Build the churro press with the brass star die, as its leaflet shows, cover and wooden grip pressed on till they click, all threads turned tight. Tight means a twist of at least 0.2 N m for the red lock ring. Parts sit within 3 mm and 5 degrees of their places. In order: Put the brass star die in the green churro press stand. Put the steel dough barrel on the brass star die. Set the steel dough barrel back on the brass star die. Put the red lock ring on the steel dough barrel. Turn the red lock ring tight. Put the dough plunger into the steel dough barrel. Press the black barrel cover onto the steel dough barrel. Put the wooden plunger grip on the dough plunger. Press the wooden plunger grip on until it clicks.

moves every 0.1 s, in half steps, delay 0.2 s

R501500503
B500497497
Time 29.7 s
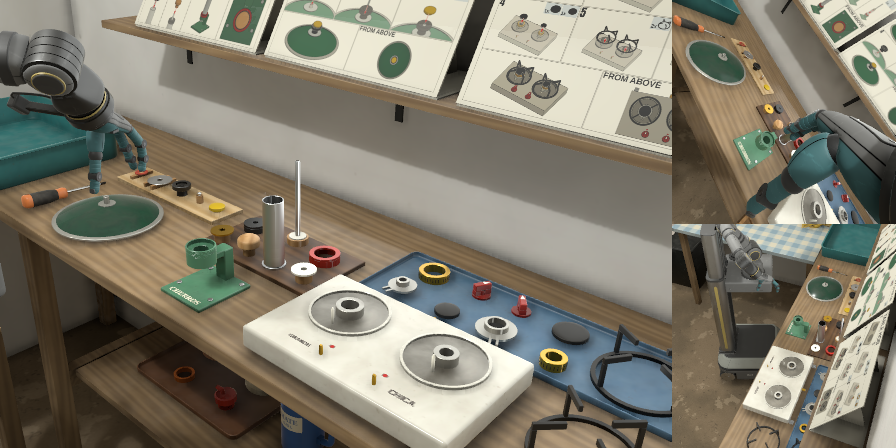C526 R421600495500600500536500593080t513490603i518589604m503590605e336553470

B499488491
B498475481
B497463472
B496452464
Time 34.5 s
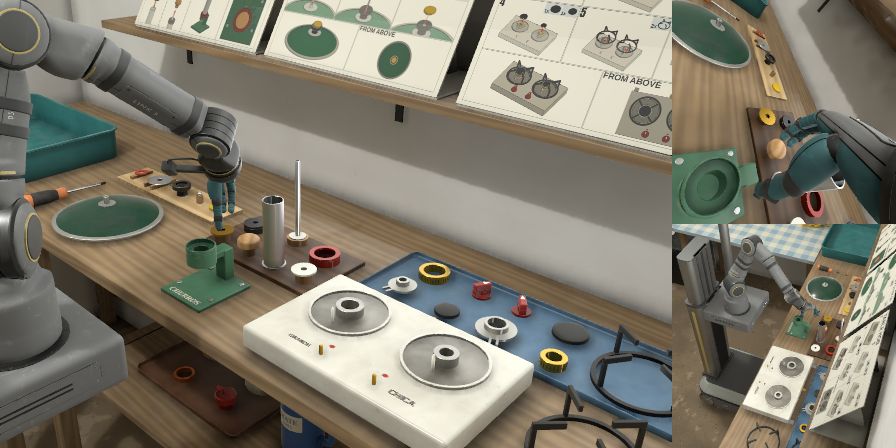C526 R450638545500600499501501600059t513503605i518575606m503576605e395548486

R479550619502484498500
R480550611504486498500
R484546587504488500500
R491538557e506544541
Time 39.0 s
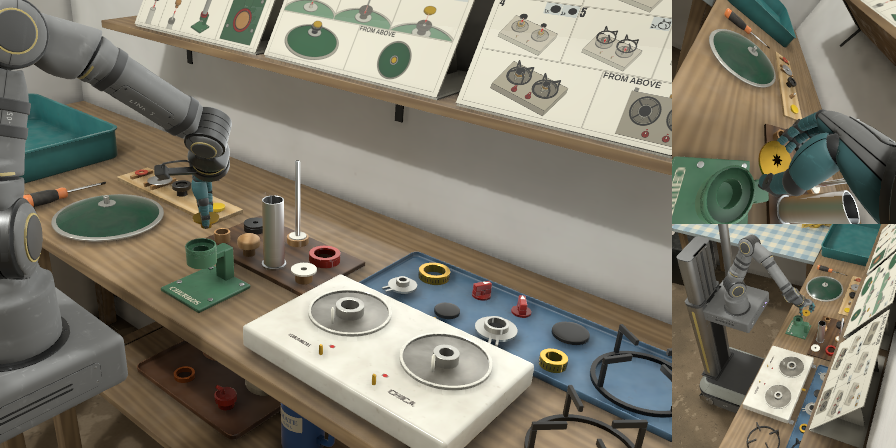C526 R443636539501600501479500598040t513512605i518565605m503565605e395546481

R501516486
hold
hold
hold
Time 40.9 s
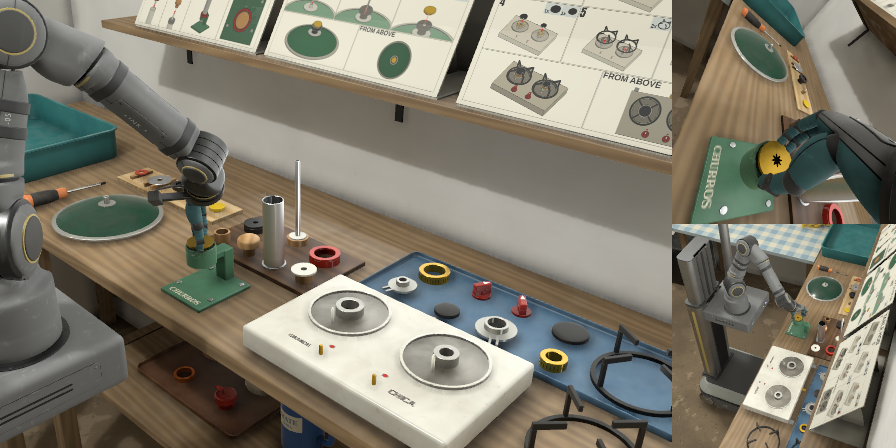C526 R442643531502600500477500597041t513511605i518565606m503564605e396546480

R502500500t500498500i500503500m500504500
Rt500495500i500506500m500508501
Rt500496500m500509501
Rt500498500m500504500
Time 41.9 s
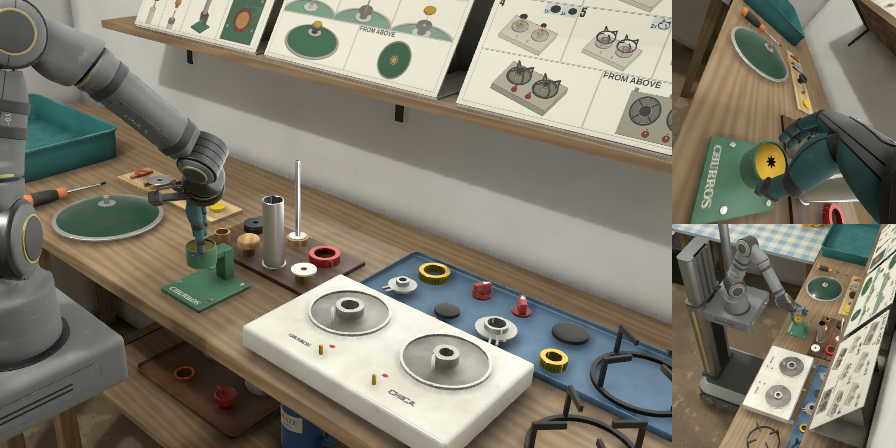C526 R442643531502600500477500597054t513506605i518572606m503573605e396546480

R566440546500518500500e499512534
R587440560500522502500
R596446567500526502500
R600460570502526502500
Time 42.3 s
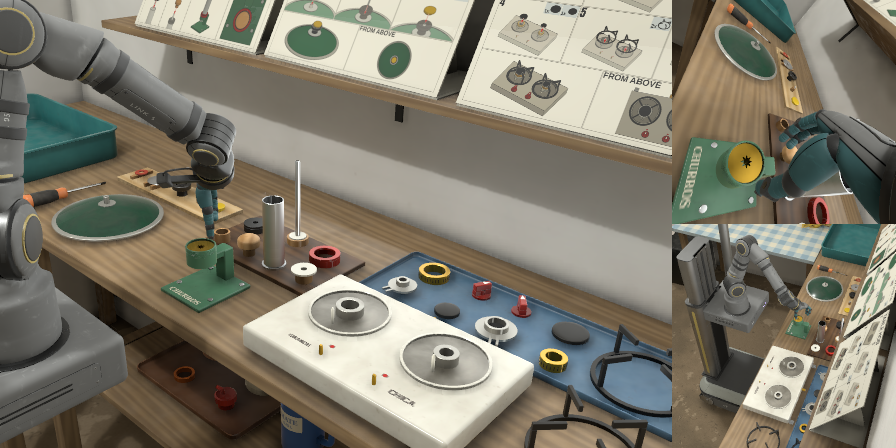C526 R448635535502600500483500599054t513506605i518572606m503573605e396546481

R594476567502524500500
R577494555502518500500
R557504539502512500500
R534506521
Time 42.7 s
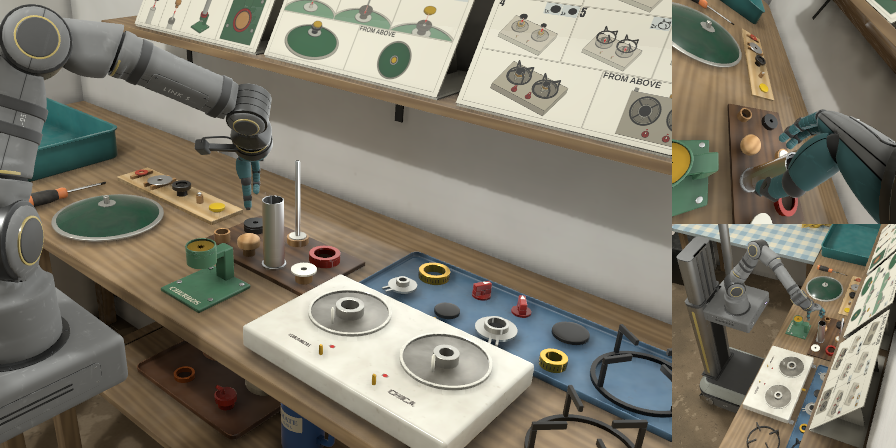C526 R465628546500600499498501600054t513506605i518572606m503573605e401553494

hold
hold
hold
R500500500
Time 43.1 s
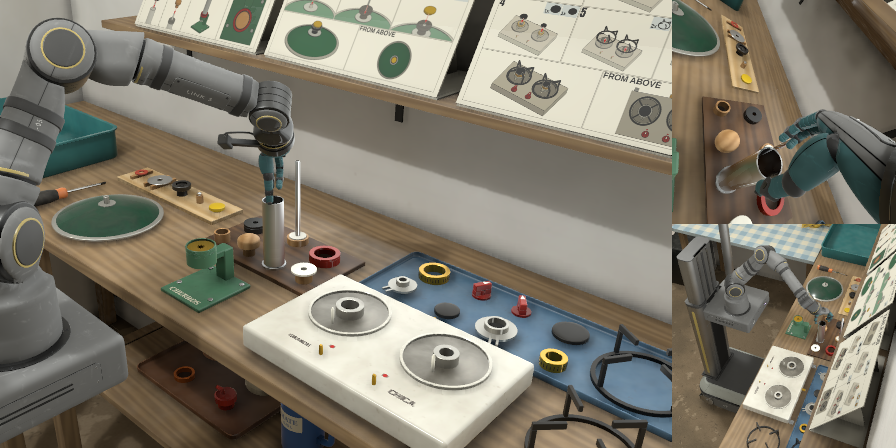C526 R472628551500600500503500600054t513506605i518572606m503573605e405558499

hold
hold
R500502500
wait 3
R500512498e497506510
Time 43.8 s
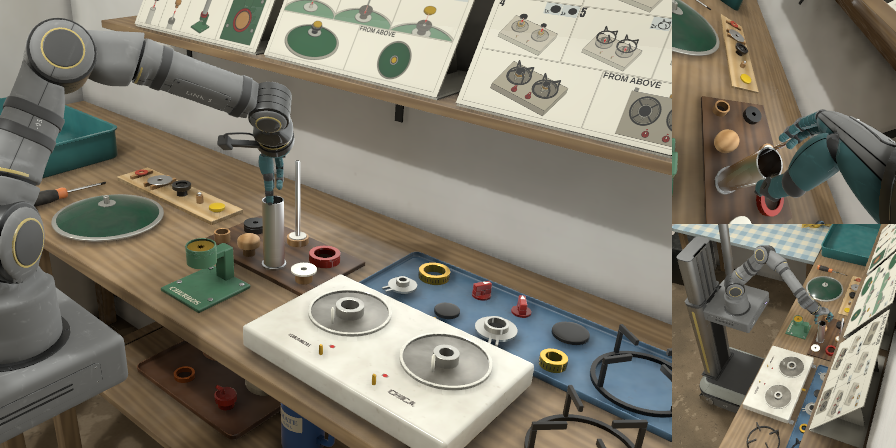C526 R472629551500600500503500600054t513506605i518572606m503573605e405558499

R500524498498502500500
R500534498
R502534500t500503500i500498500m500497500
R502530500t500505500i500496500m500495500
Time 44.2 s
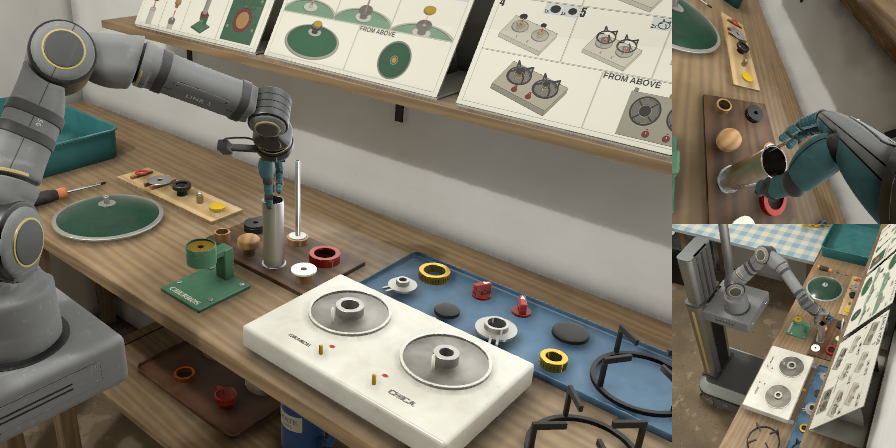C526 R472631551500600500504500600054t513506605i518572606m503573605e405559500

R502524500i500496500
R500514498t500504500i500496500m500495500
Rt500504500i500495500m500495500
Rt500504500i500495500m500495500
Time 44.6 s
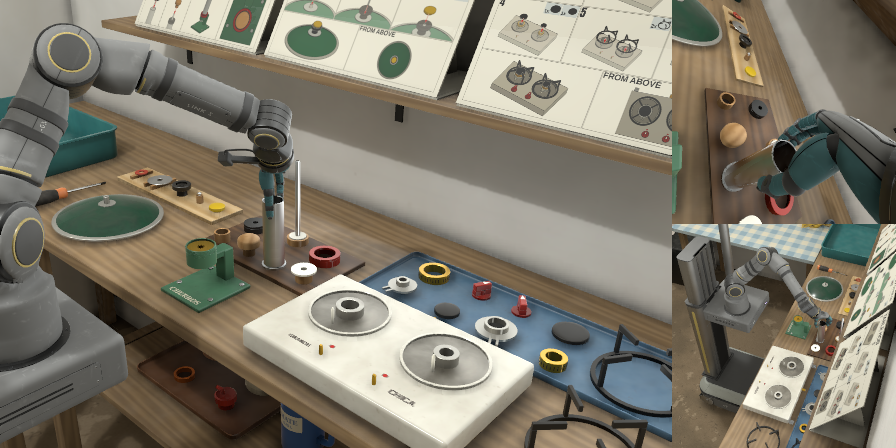C526 R472636551500600499504501600046t513510605i518568606m503568605e406560502

Rt500504500i500495500m500495500
Rt499504500i500494500m500495500
Rt499501500i500499500m501500500
Rt500511498i500493498m501497499
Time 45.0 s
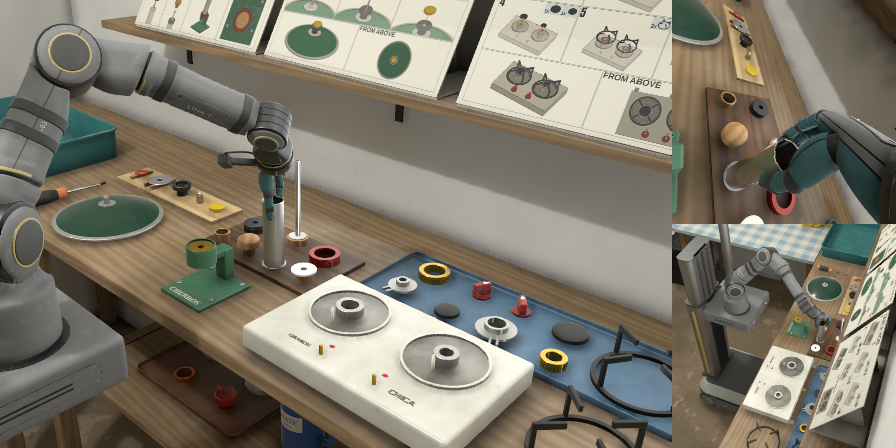C526 R472637551500600499504501600036t513514605i518563606m503563605e406560502

R500496500t502522495i500486497m500494498
R500482500t503530491i499481495m500490497
R498462498498498500500t502525492i499483495m500491497
R485434491494494499500t503526492i499483495m501490497
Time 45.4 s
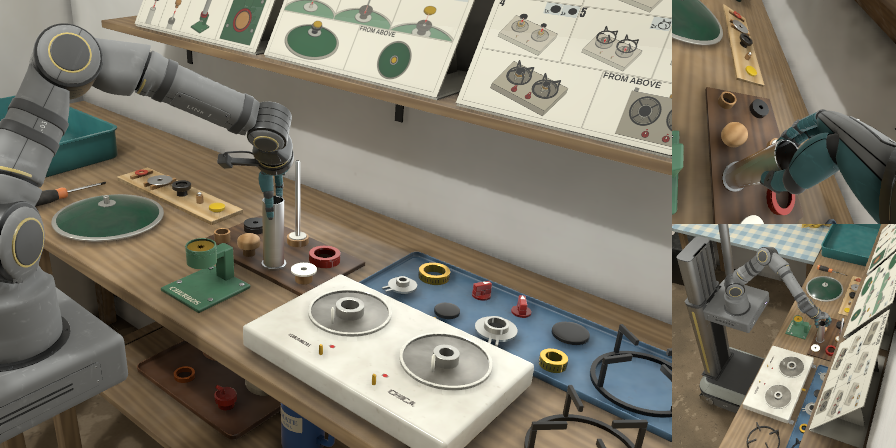C526 R472637551500600499504501600033t513516604i518561605m503562605e406560502

R467412483490490499500t503527491i499482494
R446406471486488499500
R429412461484486499500e445454443
R412426454482486500500
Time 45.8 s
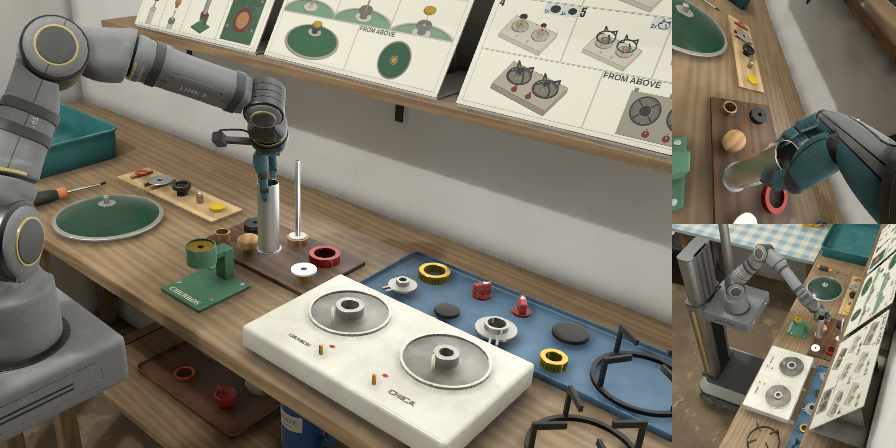C526 R469626550501600496500504600032t513517604i518561605m503562605e403557498

R404438451480484500500
R404456449482486500500
R412474450484488501500
R431496461488492501500
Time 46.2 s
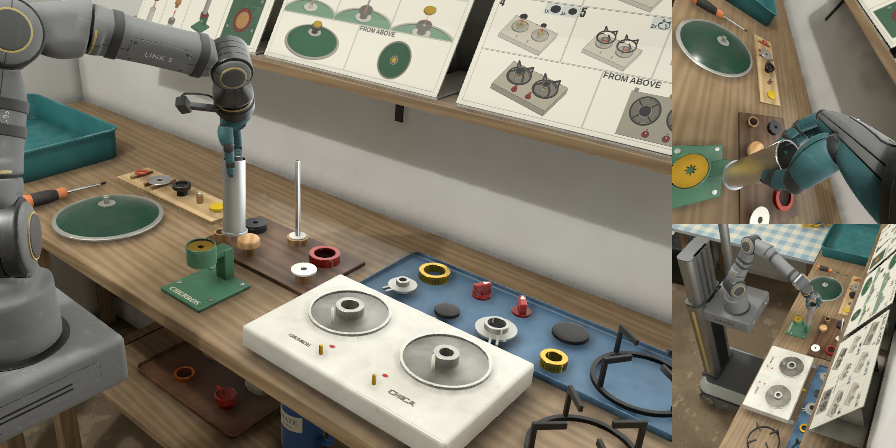C526 R454613542503599486492515599032t514517604i518561605m503562605e393548486

R452512473492494501500e547490402
R475514488e531498449
Re512500479
hold
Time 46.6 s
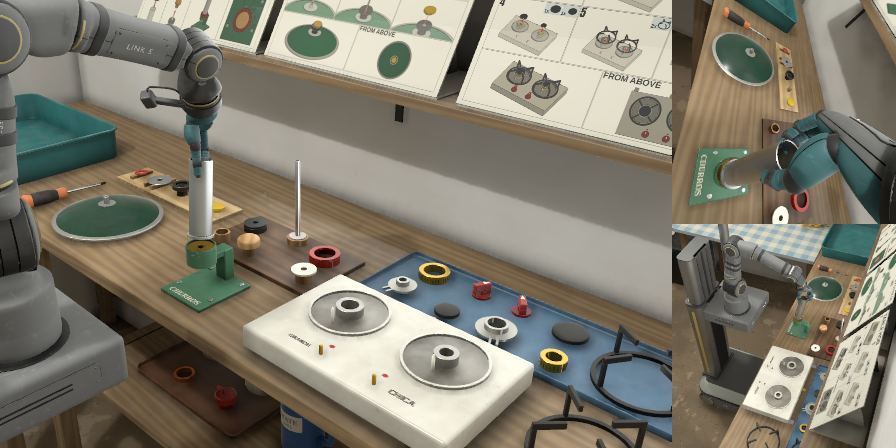C526 R442613536503598479487521597032t514517604i518561605m503562605e396543464

hold
hold
R498508500500498498500
R498516500499496494500
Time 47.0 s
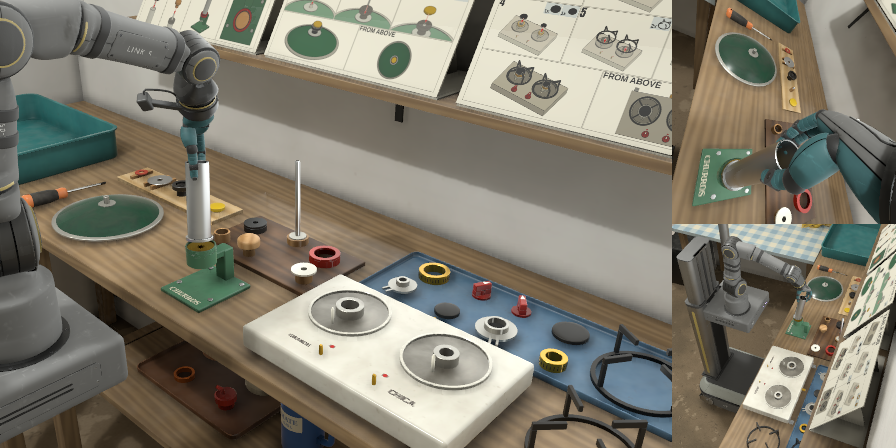C526 R442613535503598479487521597032t514517604i518561605m503562605e398543462

R496518504499496494500
R497512508
R499504508502500498500
R502502502506500501500
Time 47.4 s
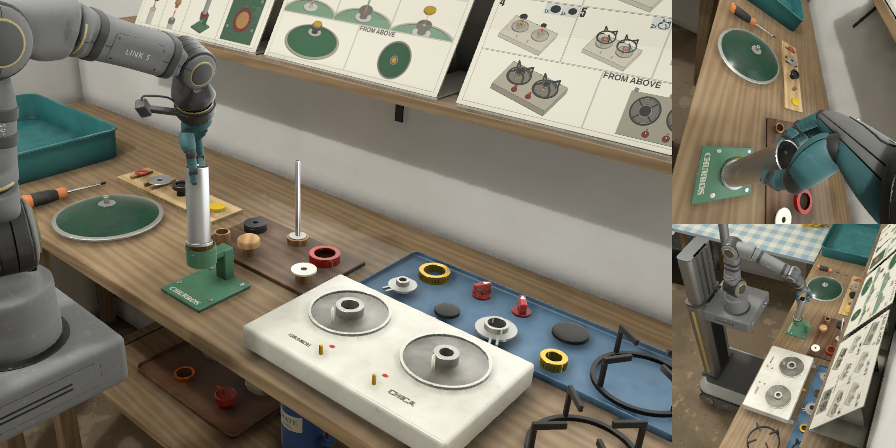C526 R441616536506597479486522597032t514517604i518561605m503562605e398543462

R503500488516500501500
R506500476522500504500
R507500469528500505500
R507500470526500504500
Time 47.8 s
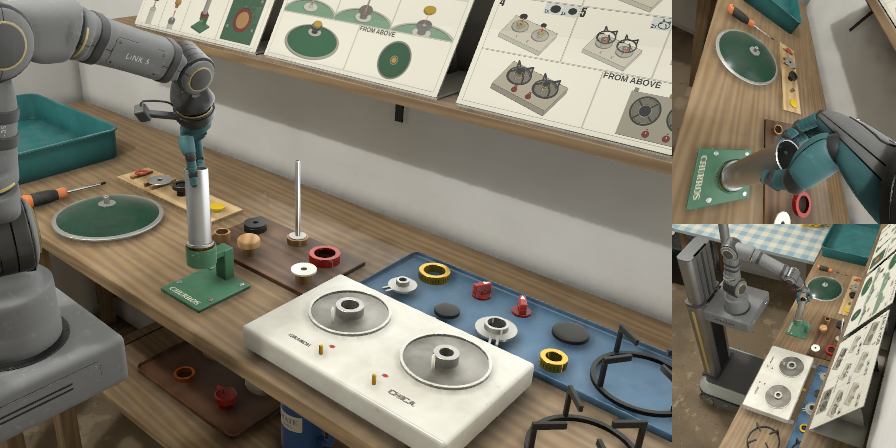C526 R441617536506598484486517598032t514517604i518561605m503562605e399543460

R504500476520500502500
R501502484
R501502490504500500500
R502500496
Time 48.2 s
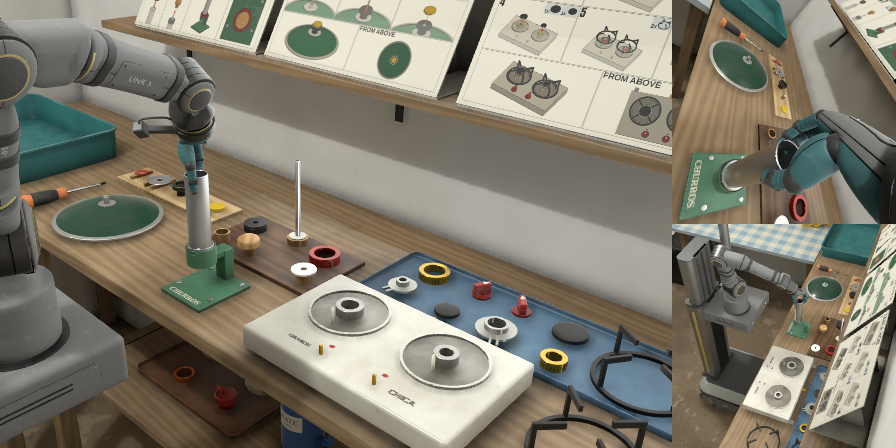C526 R442617531504600498486503599032t514517604i518561605m503562605e405546445

hold
hold
Rt501521495i499486497m500492498
Rt500507499i500495499m500497499
Rt500499500i500501500m500501500
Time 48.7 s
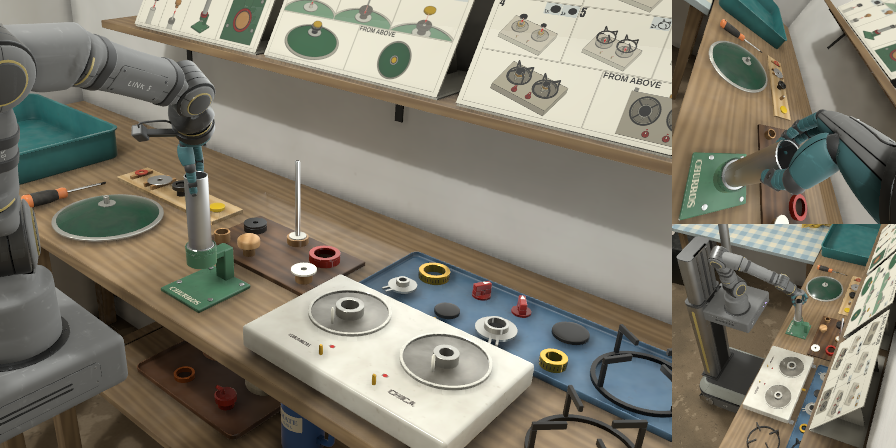C526 R442617530504600499486502599033t514516604i518561605m503562605e405547443

Rt500499500i500501500
Rt500499500i500502500m500502500
Rt500499500i500502500m500503500
Rt500494500i500505500m500506500
Rt500493500i500508500m500507500
Rt499495500i500505500m500504500
hold
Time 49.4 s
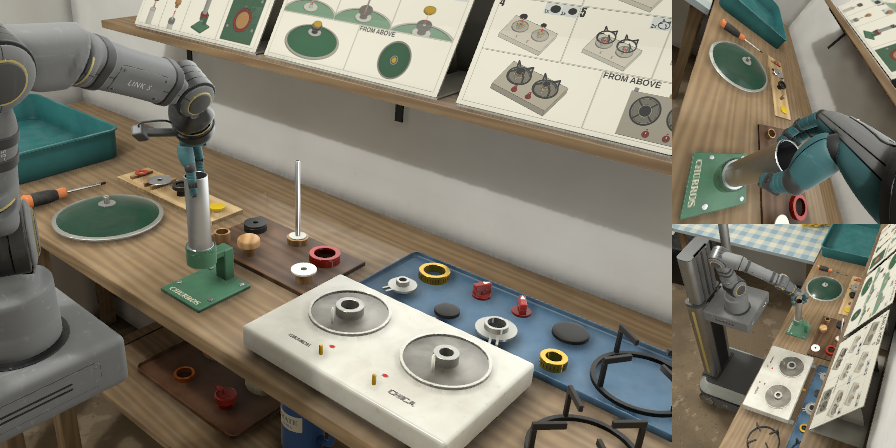C526 R442617530504600499486502599043t514511605i518566605m503568605e405547443

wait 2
R500480500
R502460500t500498500i499503500m500503500
R508444503502502504500t500492500i499508500m500508500
R517444508501506508500t500490500i500510500m500510500
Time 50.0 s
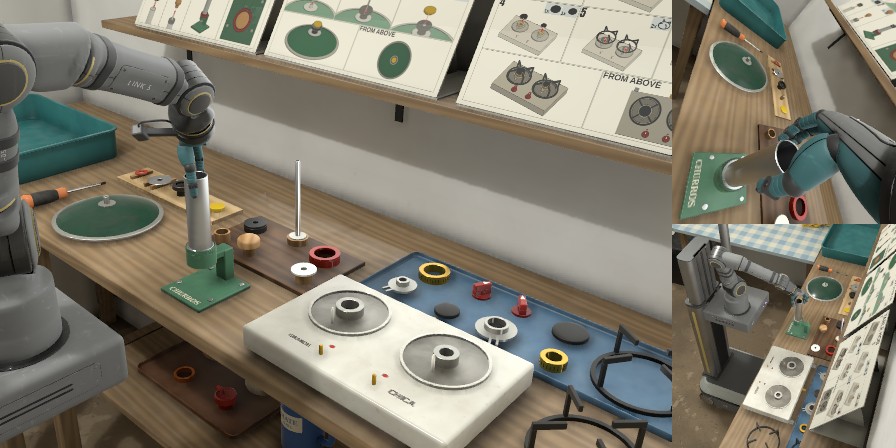C526 R442617530504600499486502599050t513508605i518570605m503570605e405547443

R539470518503510512500
R560504528504516516500e523494556
R577534535506520521500e551504557
R583554536506524523500e587526534
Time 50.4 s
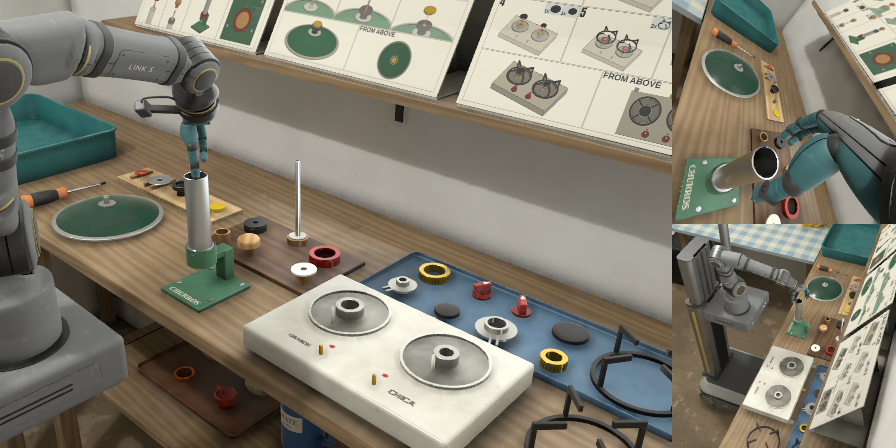C526 R444608531501600499489501599068t513499605i518580605m503580605e405546444

R585568536506528527500
R585580536507532529500
R583586538507534531500
R579588535507534531500
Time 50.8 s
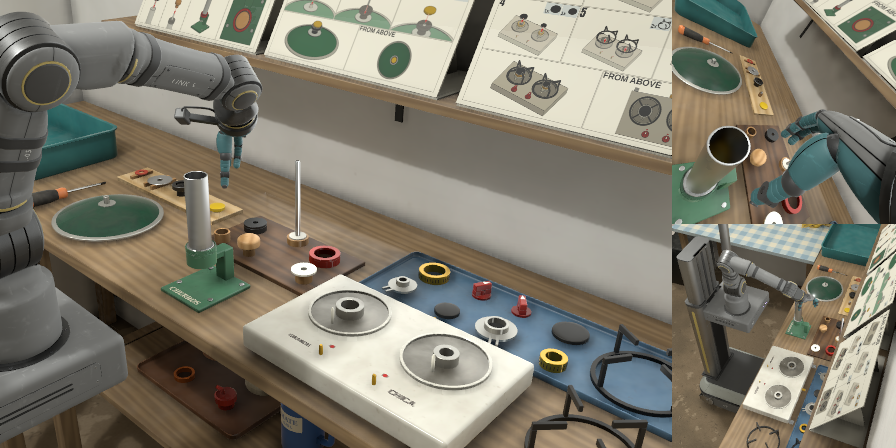C526 R457615537487599504502496600071t513497605i518581605m503581605e417549451

R579588535507534533500
R579588533507534533500
R583588536507534533500
R585590536507534531500
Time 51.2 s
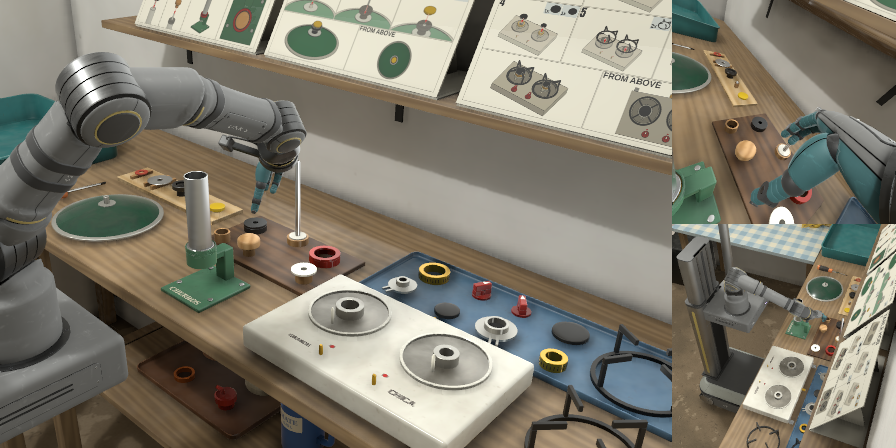C526 R470629543470595512522495597071t513497605i518581605m503581605e435561454

R587590538507532531500
R589588540507530529500
R579574535506526523500
R566556528505518514500
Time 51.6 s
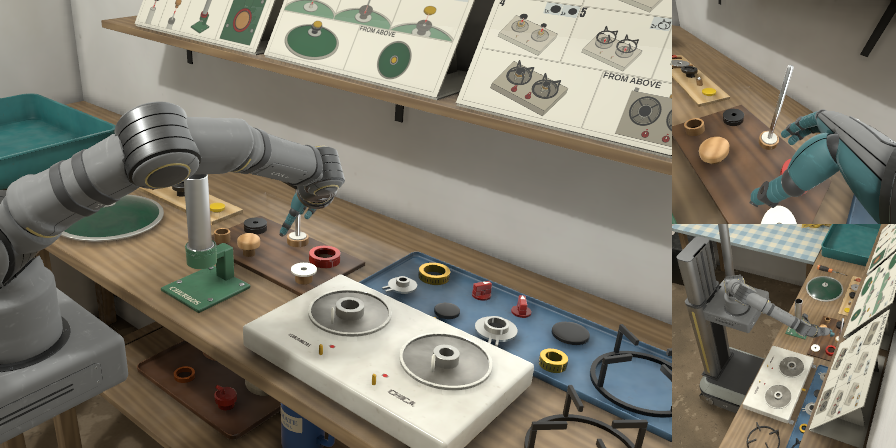C526 R485644550455586523541497591071t513497605i518581605m503581605e447577460

R543534518503512508500
R521516510
hold
hold
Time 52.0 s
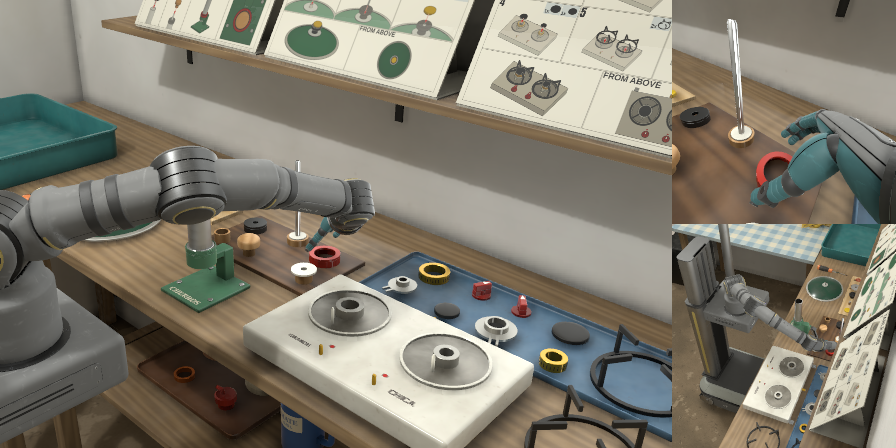C526 R496654555449580531552500586071t513497605i518581605m503581605e453593469

hold
R500510500
R500522500
R500532500
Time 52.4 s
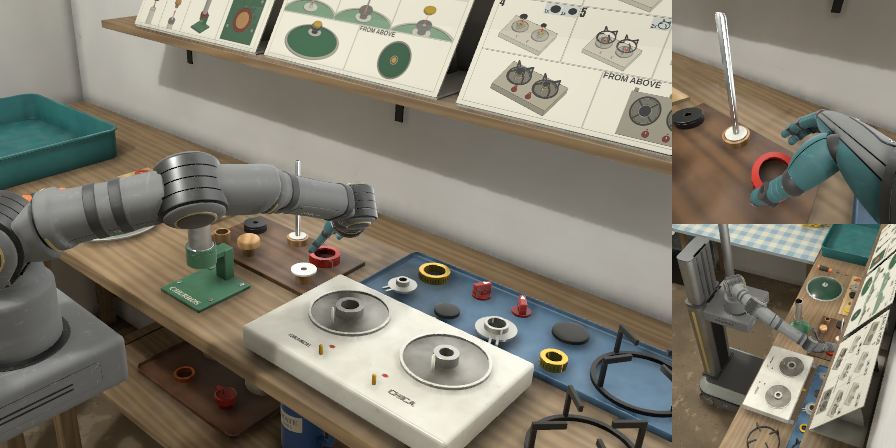C526 R497655556449580532553500585071t513497605i518581605m503581605e453594469

R500532500t500502500i500497500m500497500
R500528500t500504500i500495500m500495500
R500520500t500504500i500495500m500495500
R500512500t500504500i500495500m500495500
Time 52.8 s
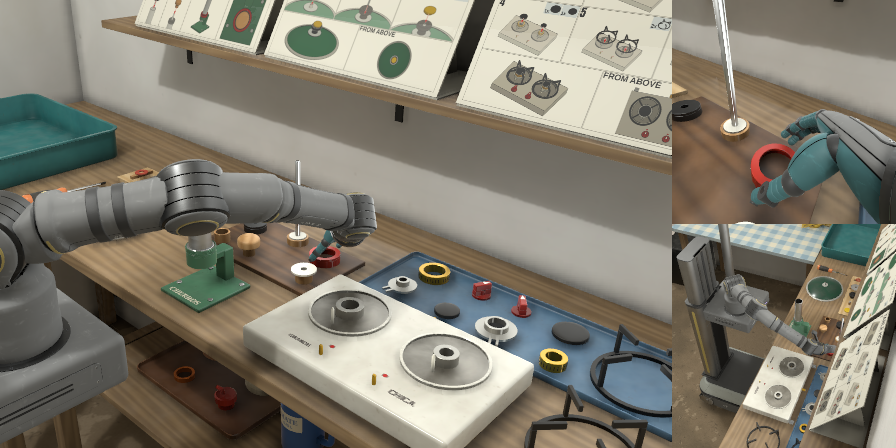C526 R497660556449580532553500585068t513498605i518579605m503579605e453597469

Rt500504500i500495500m500495500
Rt500504500i500495500m500495500
Rt500504500i500495500m500495500
Rt500506500m500498500
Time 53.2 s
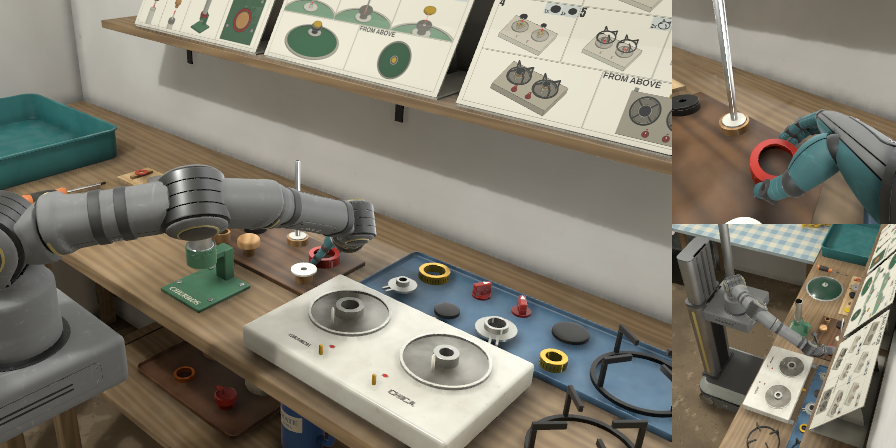C526 R497662556449580532553500585057t513503605i518573605m503573605e454599470

Rt501523498i499486499m500493499
Rt502539492i499476496m501488497
R500496500t503543489i499473494m501486497
R500478498498500500500t504543488i499471493m501484497
R496454498498498500500
R487422493496496502500
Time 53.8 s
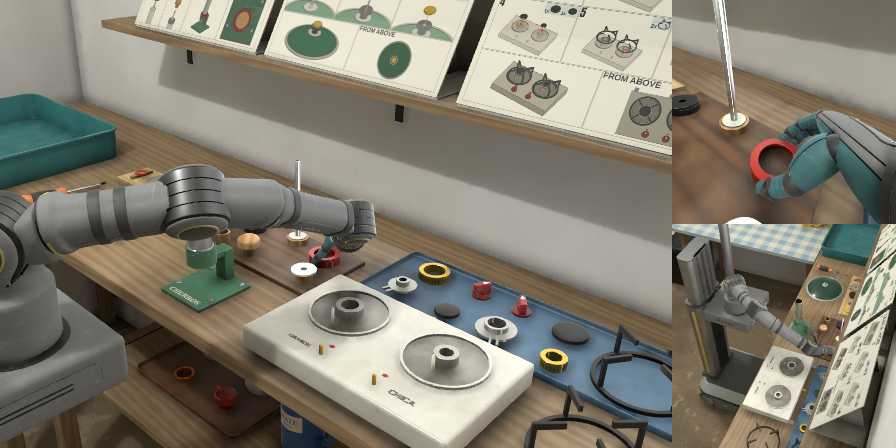C526 R497662556449580532553500585052t512506605i518571605m503571605e454598470

R475396490494492503500e484434478
R460380480492490503500e479420470
R444380475489488505500e473418461
R431384467489488505500e468416457
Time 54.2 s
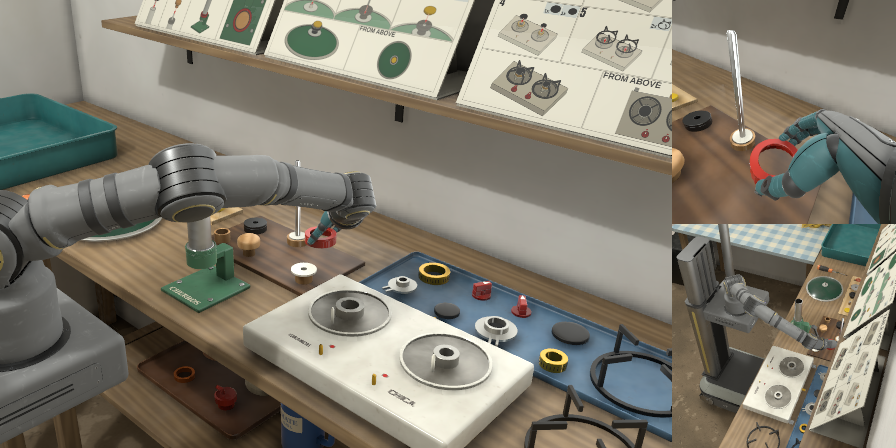C526 R494649554447580529551502586052t513506605i518571605m503571605e452591468

R423390465489486505500e462420458
R415396460487486505500
R410402457487484507500
R404408455487484507500
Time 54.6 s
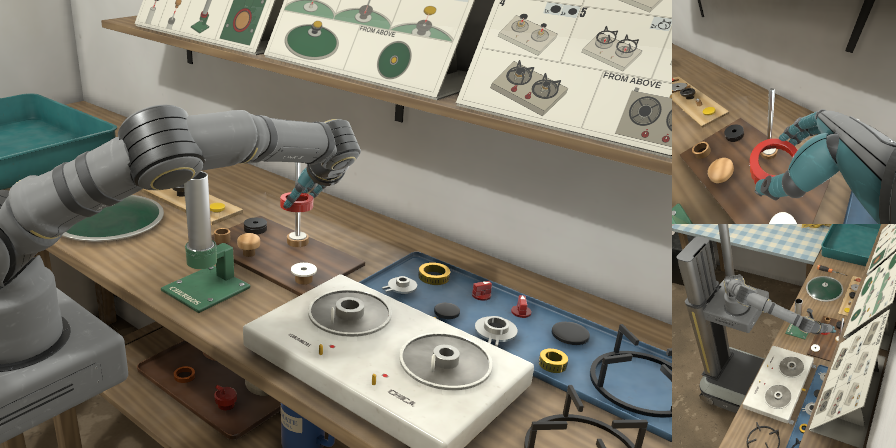C526 R483629549444580520544509589052t513506605i518571605m503571605e447576461

R400414455487486507500
R396420452487486507500
R394428452489486507500
R394442450491488507500e412438474
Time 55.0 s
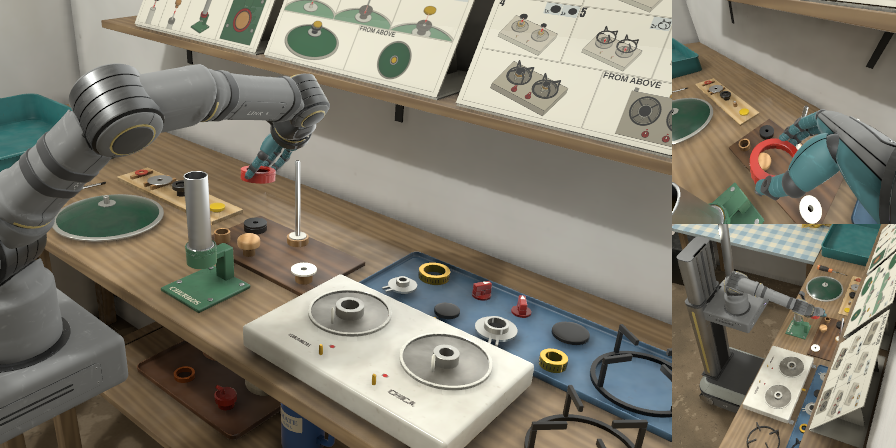C526 R466613541441580509537517592052t513506605i518571605m503571605e436563454

R402460453491490505500
R425488465493492505500
R452508477
R477514490
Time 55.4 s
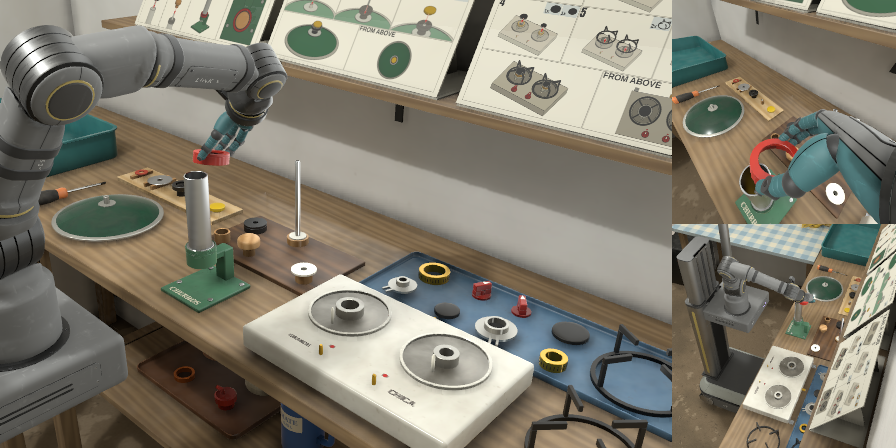C526 R448604533438579501531522593052t513506605i518571605m503571605e421552450

hold
R498502500
hold
hold
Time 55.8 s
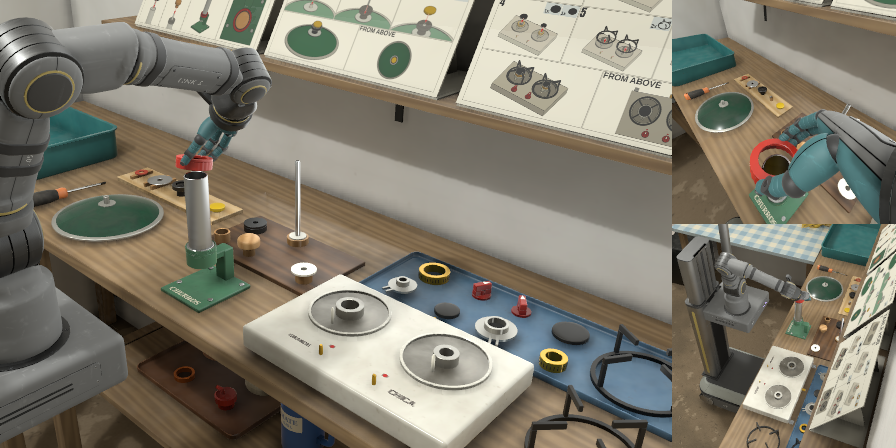C526 R443606531437578499529524593052t513506605i518571605m503571605e416549448

R502514502
R502526502500498498500
R502534500
R500530496500500496500
R499520492502500498500
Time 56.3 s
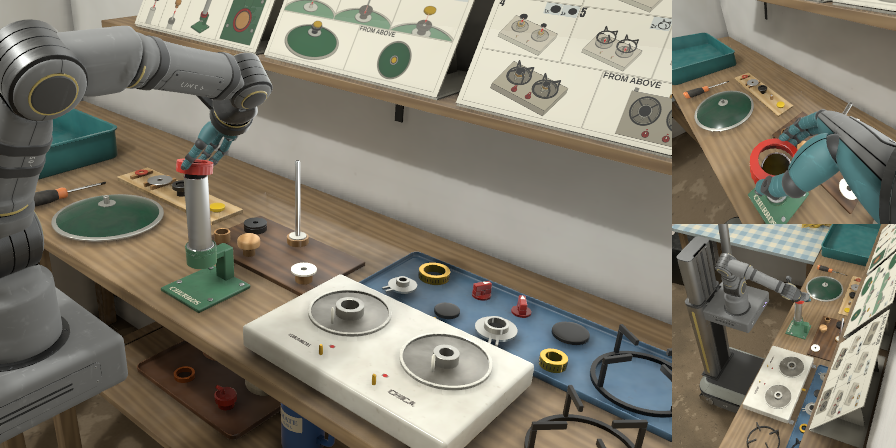C526 R443608531437578499528524593052t513506605i518571605m503571605e417550448

R499510490504500496500
R499504492513500495500
R501506494519500494500
R499508494527500492500
